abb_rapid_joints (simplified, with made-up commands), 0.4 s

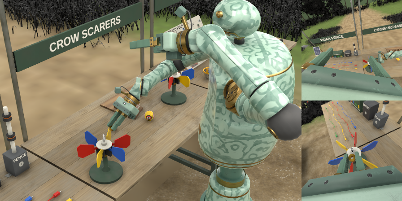R joints 47 39 -68 108 47 -53 -136, 508 -71 234, 58 50 -64, 65 -76 0, 21. L joints 35 110 20 130 -81 55 -14, 348 257 736, 84 -45 -32, -55 -73 -42, 110. Torso joints 470. Base. Camera 299 1385 1221, 3 -86 -51, -100 -3 0
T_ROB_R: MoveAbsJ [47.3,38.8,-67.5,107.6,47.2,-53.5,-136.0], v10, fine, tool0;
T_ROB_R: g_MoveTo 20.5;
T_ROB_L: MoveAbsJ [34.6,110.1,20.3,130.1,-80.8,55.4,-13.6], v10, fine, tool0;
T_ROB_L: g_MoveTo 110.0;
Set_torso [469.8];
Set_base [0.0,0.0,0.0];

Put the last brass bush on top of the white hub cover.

T_ROB_R: MoveAbsJ [48.7,36.3,-67.9,104.6,47.8,-53.7,-136.4], v40, fine, tool0;
T_ROB_R: g_MoveTo 0.0;
T_ROB_L: MoveAbsJ [34.6,110.0,20.2,130.1,-80.8,55.4,-13.8], v10, fine, tool0;
Set_base [0.1,-0.1,0.0];
